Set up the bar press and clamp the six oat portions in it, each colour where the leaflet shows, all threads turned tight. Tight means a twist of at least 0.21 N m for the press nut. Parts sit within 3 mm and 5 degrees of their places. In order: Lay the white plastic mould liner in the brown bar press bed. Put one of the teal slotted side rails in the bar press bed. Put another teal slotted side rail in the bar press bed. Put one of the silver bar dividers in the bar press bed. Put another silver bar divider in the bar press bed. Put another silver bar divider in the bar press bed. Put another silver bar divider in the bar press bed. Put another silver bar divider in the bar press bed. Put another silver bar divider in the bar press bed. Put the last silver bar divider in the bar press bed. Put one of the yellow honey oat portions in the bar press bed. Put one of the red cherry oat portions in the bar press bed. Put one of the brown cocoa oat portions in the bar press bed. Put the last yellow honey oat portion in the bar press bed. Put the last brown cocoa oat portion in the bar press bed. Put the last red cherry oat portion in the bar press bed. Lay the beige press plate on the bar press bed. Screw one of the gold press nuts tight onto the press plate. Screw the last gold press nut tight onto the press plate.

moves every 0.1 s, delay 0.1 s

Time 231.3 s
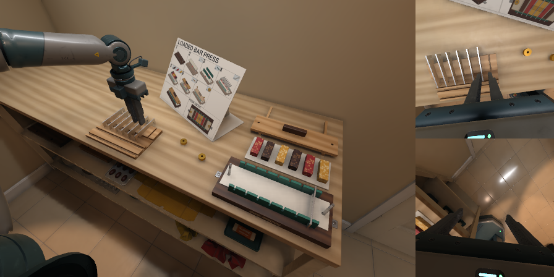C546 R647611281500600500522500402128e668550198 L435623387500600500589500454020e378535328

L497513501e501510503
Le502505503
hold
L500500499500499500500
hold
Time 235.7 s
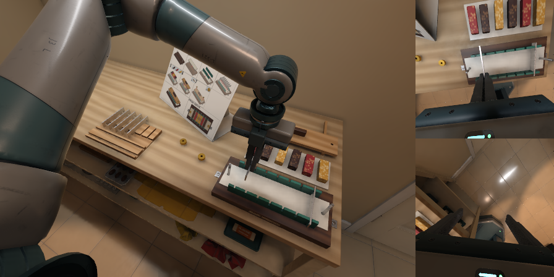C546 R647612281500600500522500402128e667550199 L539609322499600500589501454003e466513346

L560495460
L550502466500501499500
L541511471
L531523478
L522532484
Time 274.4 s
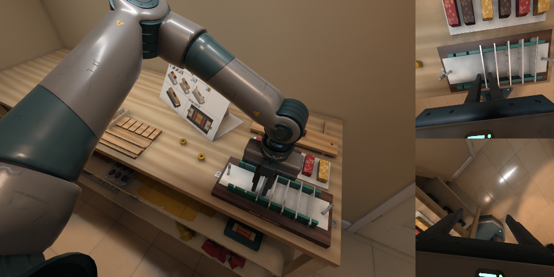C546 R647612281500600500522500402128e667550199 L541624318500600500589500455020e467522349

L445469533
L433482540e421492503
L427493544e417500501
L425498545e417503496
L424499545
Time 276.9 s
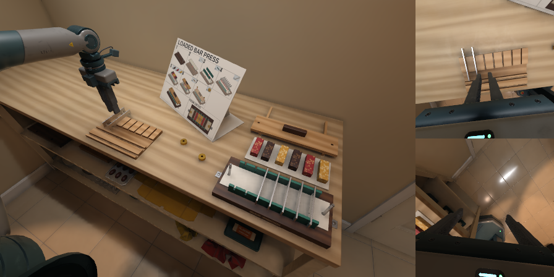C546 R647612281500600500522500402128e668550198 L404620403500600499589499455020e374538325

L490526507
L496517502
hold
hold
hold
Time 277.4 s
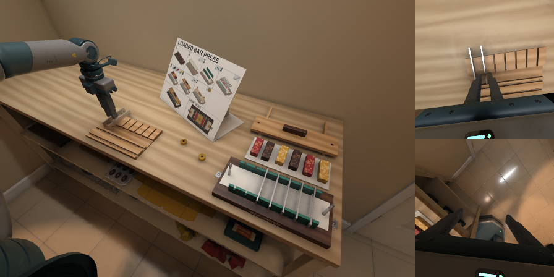C546 R647612281500600500522500402128e668550198 L402627404500600500589500454020e374541326

hold
hold
hold
L501499499
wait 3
L501509499
L501519499
L501523499
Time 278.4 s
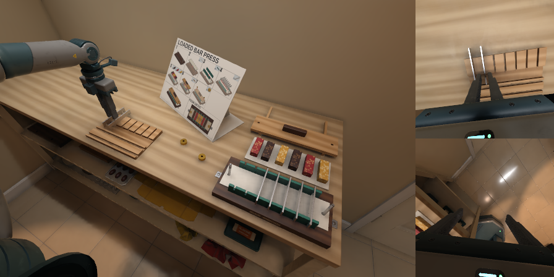C546 R647612281500600500522500402128e668550198 L402630405500600500589500455020e375542327

L500521499
L500513499
hold
hold
hold
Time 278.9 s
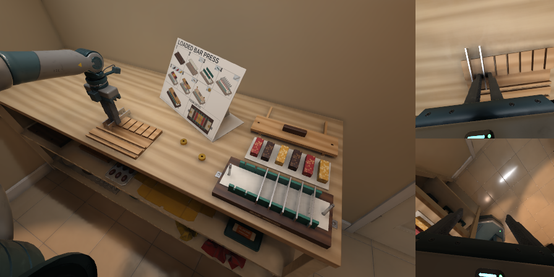C546 R647612281500600500522500402128e668550198 L403635404499600500589500455020e375545327

L500499499501500500480
hold
hold
hold
hold
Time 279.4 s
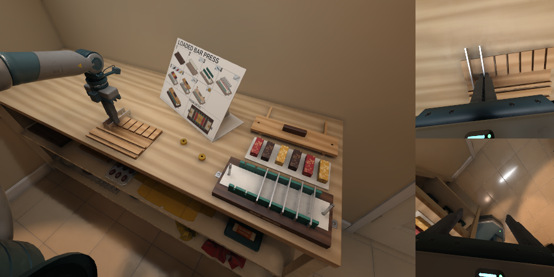C546 R647612281500600500522500402128e668550198 L403635404499600500589501455003e375545327

hold
L500485499e502491501
L504471497
L521465486
L539468473
L557476463
L565483457
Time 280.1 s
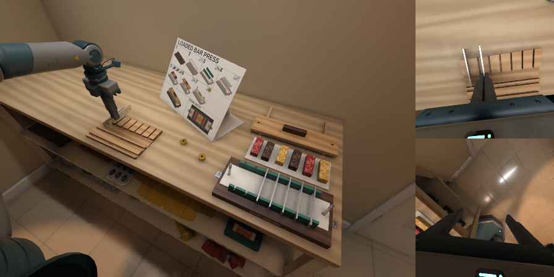C546 R647612281500600500522500402128e668550198 L412625398499600501589501455003e373539324

L570488454e508488505
L571490453e513486509
L572491452
L573490452
L573491452
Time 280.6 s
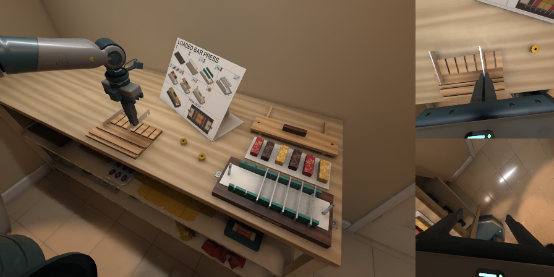C546 R647611281500600500522500402128e668550198 L440620381499600501589502455003e377534327

L573491453e533485523
L573491452e539483525
L572491452e544482526
L572491452e550483527
L572491452e556483527
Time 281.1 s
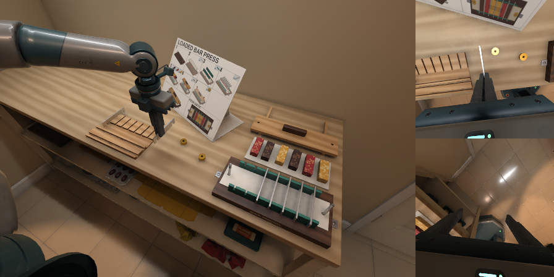C546 R647612281500600500522500402128e668550198 L466617364499600501589502455003e392527336

L572491453e563484527
L572491453e567483525
L572491453e571483522
L572491452
L571491452
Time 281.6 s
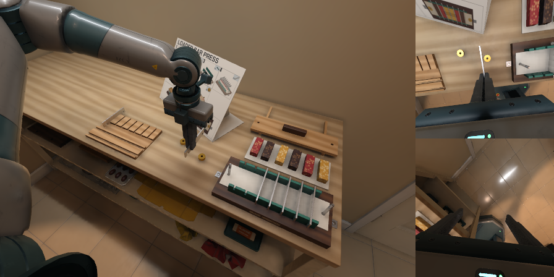C546 R647612281500600500522500402128e667550198 L495614346499600501589501455003e418520346

L570491453
L567492455e578489506
L561493459e574490501
L552498465
L542504471
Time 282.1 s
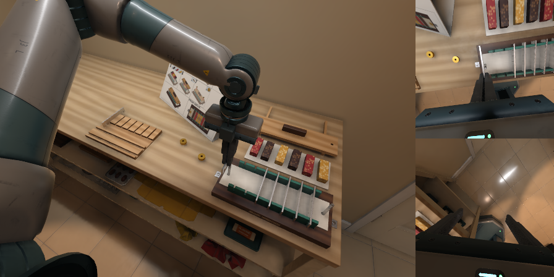C546 R647612281500600500522500402128e667550199 L524611327499600501589502455003e447515348

L532516477
L523525484
L514528489500500500500
L507524494
L502516497
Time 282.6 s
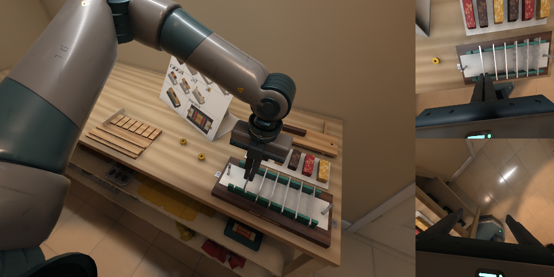C546 R647612281500600500522500402128e667550199 L533619321499600500589501455003e461520349

hold
hold
hold
hold
hold
hold
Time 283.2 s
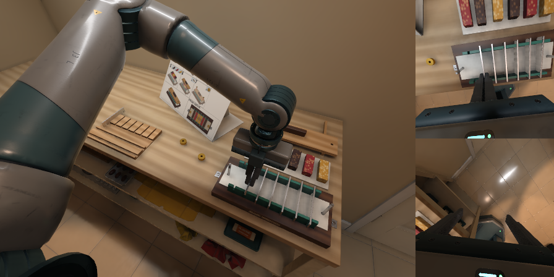C546 R647612281500600500522500402128e667550199 L534622321499600500589501455003e462521349

L498499500
L497499500
hold
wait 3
L499500500500500499500
L499501500500500498500
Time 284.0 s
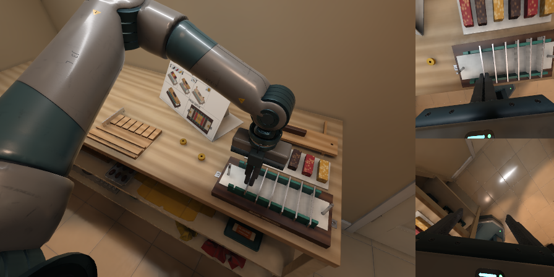C546 R647612281500600500522500402128e667550199 L533622321499600501589501455003e461521349

L499501500
L499502500
L499503500
L499507499
L499513499
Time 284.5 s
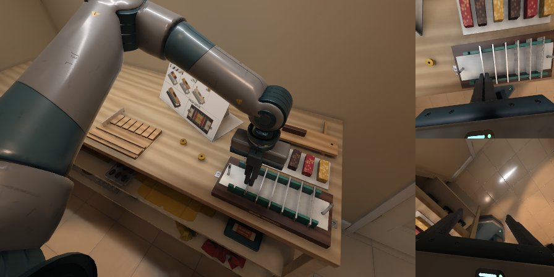C546 R647612281500600500522500402128e667550199 L534623321500600500589500455003e460523350

L499519499
L499518500
L499514500
hold
hold
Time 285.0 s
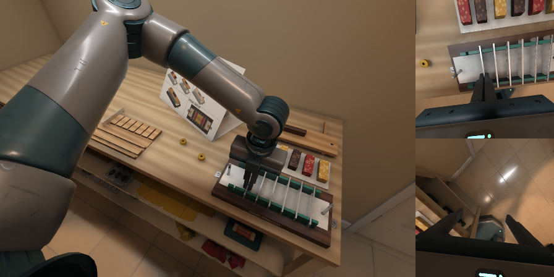C546 R647612281500600500522500402128e667550198 L534629321500600500589500455003e462527351

hold
L499501499500500500517
hold
hold
hold
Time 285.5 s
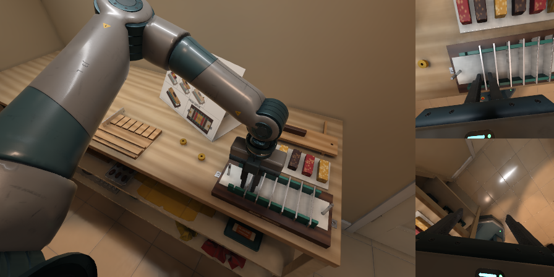C546 R647612281500600500522500402128e667550198 L534630321500600500589500455020e462527351

L498496499
L498484500e498488497
L495469502
L483457510
L466453519
L448464530
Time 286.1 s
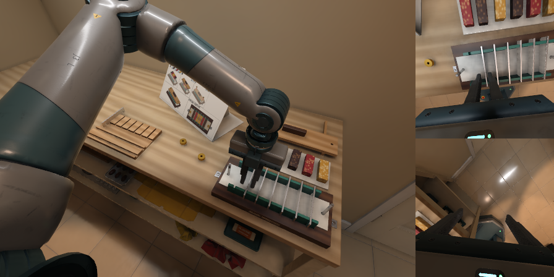C546 R647612281499600500522500402128e667550199 L529619324500600501589500455020e454519350

L435480538e423493497
L428493543e418503495
L425499545e418508491
L424501545e419511486
L424501545e422513482
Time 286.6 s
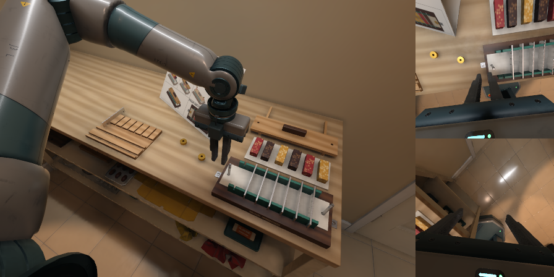C546 R647612281500600500522500402128e667550198 L503614341501600500589499455020e422520347

L424501545e426515479
L424502545e431516476
L423502545e437516474
L423502545e443516473
L424502545e449516473
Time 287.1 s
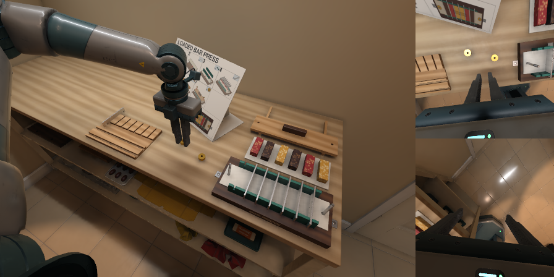C546 R647612281500600500522500402128e667550198 L476615358501600500589499454020e394525337

L424502545e455516474
L424502545e460517475
L423502546e467515478
L423502545e473514481
L424502545e479511484
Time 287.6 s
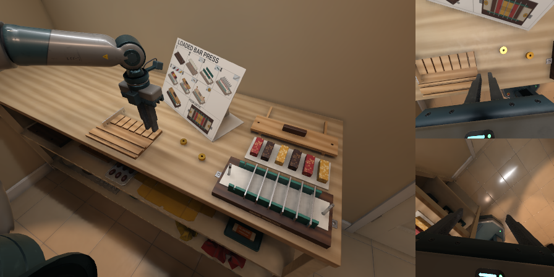C546 R647612281500600500522500402128e668550198 L444616378501600500589499454020e377532327

L424502545
L425501546
L424501546
L426501545
L431503541
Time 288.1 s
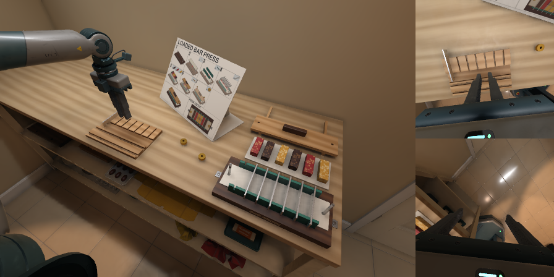C546 R647611281500600500522500402128e668550198 L417617395501600499589499454020e372536323

L440505536e509504510
L453514529e512506514
L465522523501501502500e512510512
L478526514e510513512
L489524508e508510509
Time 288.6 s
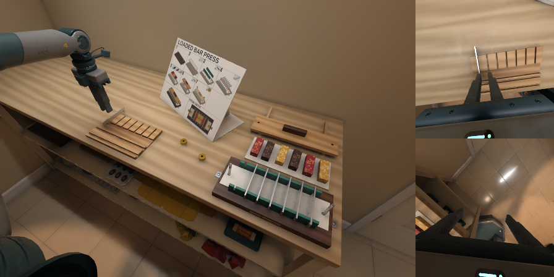C546 R647611281500600500522500402128e668550198 L395623408500600499589499454020e375540326

L495516503e505507506
hold
L500502500
hold
hold
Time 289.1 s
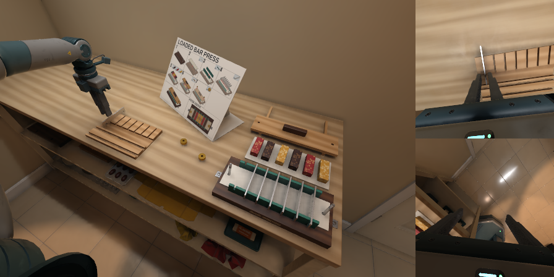C546 R647611281500600500522500402128e668550198 L394627409499600500589500454020e376541327

hold
hold
L501499499
hold
L501499498
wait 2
L500499499
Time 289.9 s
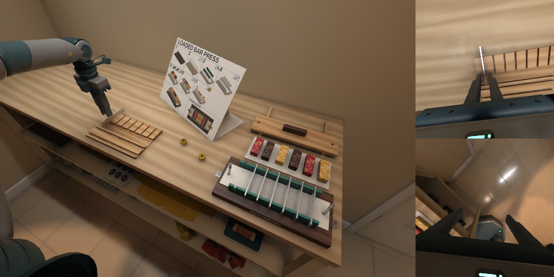C546 R647611281500600500522500402128e668550198 L395627409499600500589501454020e376541327

hold
L500500499
L500508499500499500500
L499517499
L499521499
L499520499
L500512499
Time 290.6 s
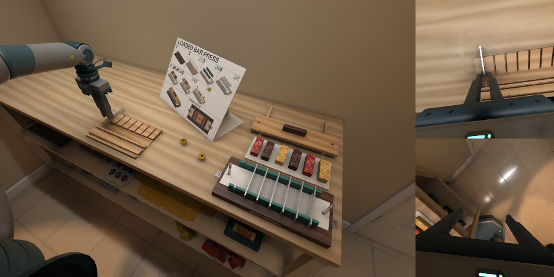C546 R647611281500600500522500402128e668550198 L394633409499600500589500455020e376544328

hold
hold
hold
L500499499500500499480
hold
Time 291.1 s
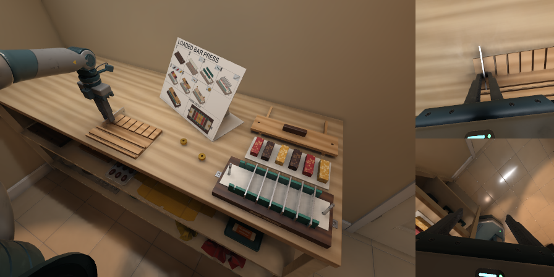C546 R647611281500600500522500402128e668550198 L394635409500600500589500455003e376545328

hold
L500499499500500500500
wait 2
L501485499
L504472496
L520465486
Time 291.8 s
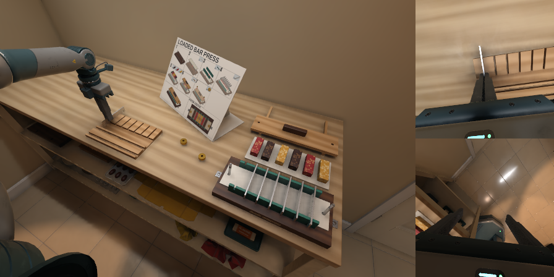C546 R647611281500600500522500402128e668550198 L395632408500600500589500455003e376543327

L539468474
L556476463e492484490
L566483458e496486494
L570488454e500488498
L571490453e505490503
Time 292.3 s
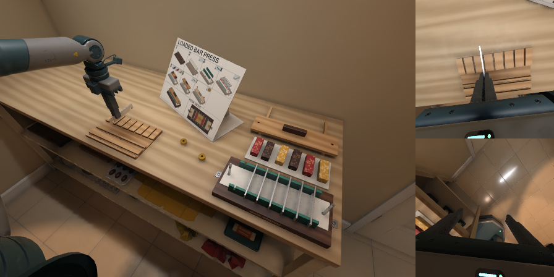C546 R647612281500600500522500402128e668550198 L415623396499600501589501454003e372538324

L572491452e509489506
L572490452e515487511
L573491452e520487515
L573491452e524486518
L573491452e529486521
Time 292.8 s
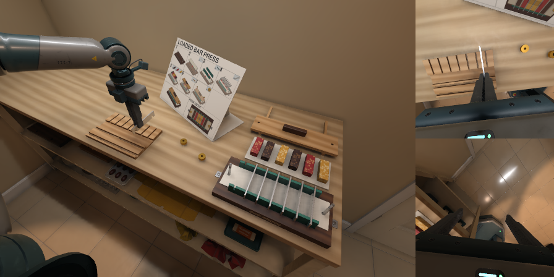C546 R647611281500600500522500402128e668550199 L446619376499600501589501455003e378533327

L573491453e536484524
L573491453e542483526
L572491452e547482527
L572491452e552482527
L572491452e558482527
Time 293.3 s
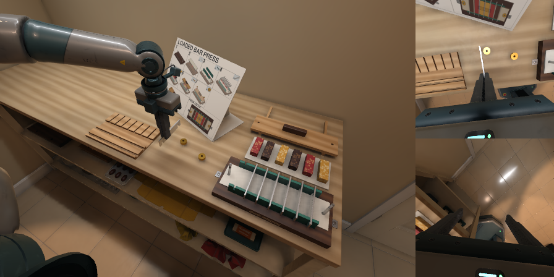C546 R647612281500600500522500402128e668550198 L475615358499600500589501455003e394525337

L572491453e563483526
L572491453e568484524
L572491453e572485521
L571491453e575486517
L567491455e574486512
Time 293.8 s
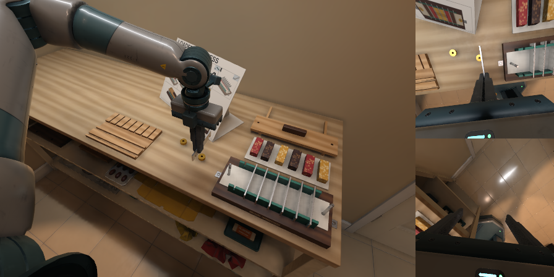C546 R647612281500600500522500402128e667550198 L504612340499600500589501455003e421518346

L562493458e570488508
L552497464e562493505
L543503470e552500504
L532514477e542507504
L523523484e533513505
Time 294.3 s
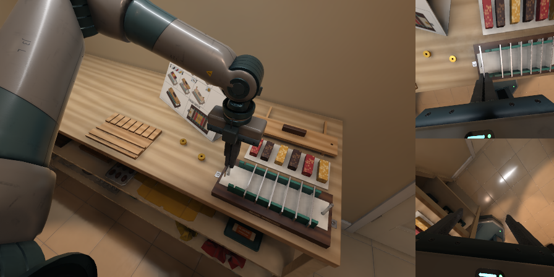C546 R647612281500600500522500402128e667550199 L523613327499600500589500455003e445516349

L514526490
L507524494
L503516497
hold
hold
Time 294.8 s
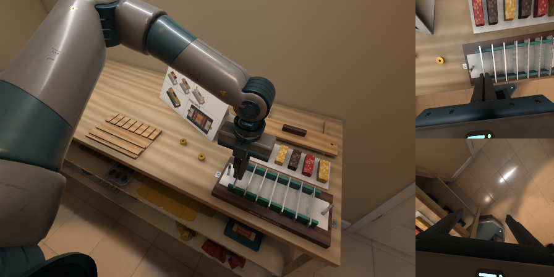C546 R647612281500600500522500402128e667550198 L526621325500600500589500455003e451521350

hold
hold
hold
L498499499
L497499500
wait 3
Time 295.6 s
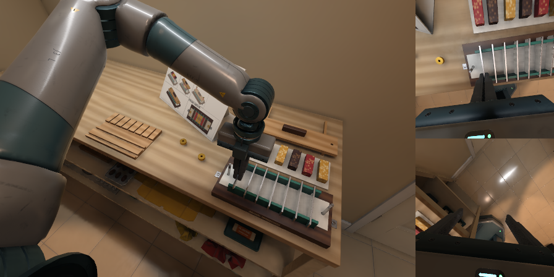C546 R647612281500600500522500402128e667550198 L526621325500600500589500455003e451521350

hold
L499505499
L499510499
L499518499
L499522499
L498520499
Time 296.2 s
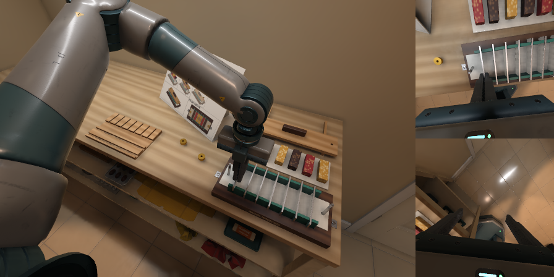C546 R647612281500600500522500402128e667550199 L526627325500600500589500455003e452524351

L499514499
L499507499
L499503499
hold
hold
hold
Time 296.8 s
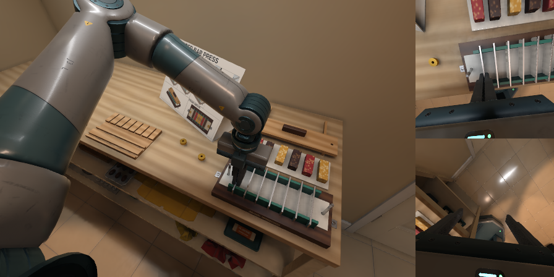C546 R647612281500600500522500402128e667550199 L526629325500600500589500454003e453527352

L499500500500500500517
hold
hold
hold
R497499501 L498497499
R491500509500503500500 L496484499500499499500
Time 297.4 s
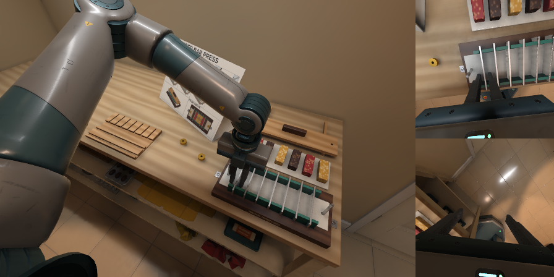C546 R647612281500600500521500402128e667550199 L525629325500600500589500454020e453527352

R482502521500507500494 L490471501500497499500e485480495
R470505537500513500500 L469469507500491500500e463477494
R460507549500517499496 L445474513500485500500e439480492
R453509557500519499500 L425483517500480500500e418489490
R449509561500520500495 L415488518500477500500e408495485
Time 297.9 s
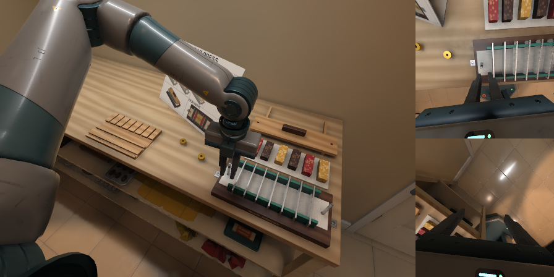C546 R636614296500600500505500400118e668549217 L512620329500600500594500467020e435519349

R448510562501521500500 L411491518500476500500e405499478
R449510562501521500496 L411492518500475501500e404503471
R449510563501521500500 L411492518500475501500e405508464
R449510562501521500496 L411492519500475501500e406512457
R451509560501520500500 L410493519500475501500e408517450
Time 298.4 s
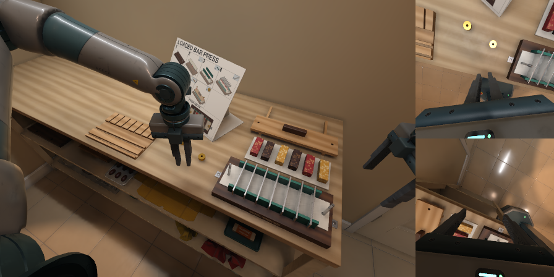C546 R617618320500600499476499403105e662549249 L478617337501600500600499500020e397521337

R455509555501518500500 L410493519500475501500e412531446
R463513545501515500500 L410493518500475501500e419539442
R472517534501512500500 L410493519500475501500e428539439
R483520521 L410493519500475501500e439535438
R491520511501504500500 L411492518500475502500
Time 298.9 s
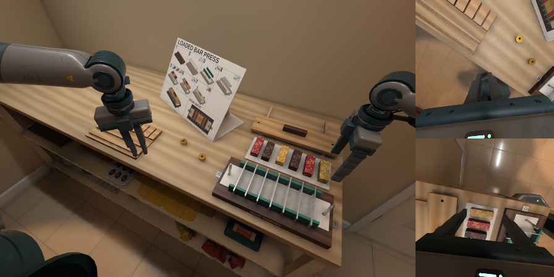C546 R603625338500600499456499410105e653551269 L439614346501600500593499537020e364534313

R496514504 L418493517500477502500
L426493515500479502500
L442495512500484501500
L459496508500488501500
L476497505
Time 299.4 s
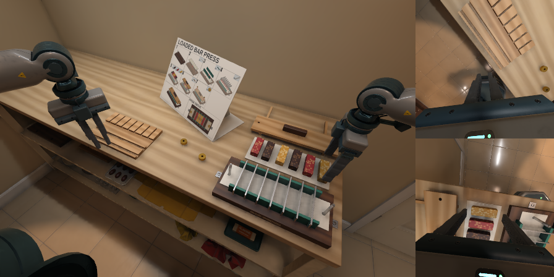C546 R602628339500600500456500410105e652553271 L416612351501600500582499557020e351545295

hold
hold
hold
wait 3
R501499499
R503500498 L502499498
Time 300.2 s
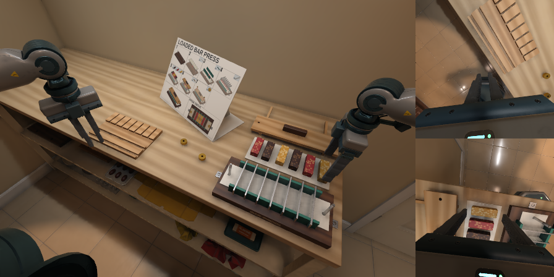C546 R602628339500600500456500410105e652553271 L413612352500600500580500560020e350546294

hold
L502498498
hold
hold
hold
R500506500
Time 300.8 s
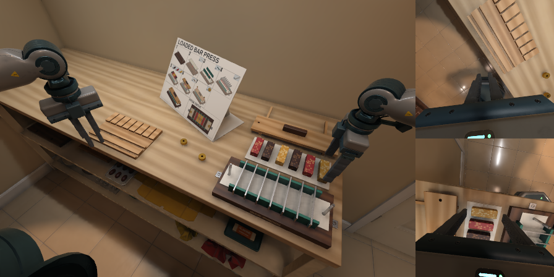C546 R603628339500600500456500410105e652553270 L413612352500600500580500560020e350546294

R500512500
R499515500
R500513500
R500509499
hold
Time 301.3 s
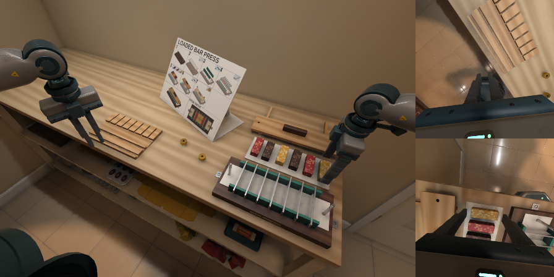C546 R602633340500600500456500410105e652556271 L413612352500600500580500560020e350546294

hold
hold
R500499499500500500473
hold
hold
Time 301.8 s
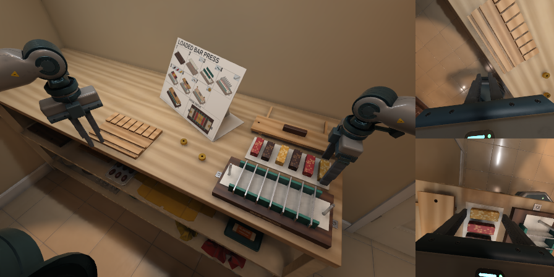C546 R602633340500600500456500410084e652556271 L413612352500600500580500560020e350546294

hold
hold
hold
R499486498501500501496
R495472496
R479459488502500503500
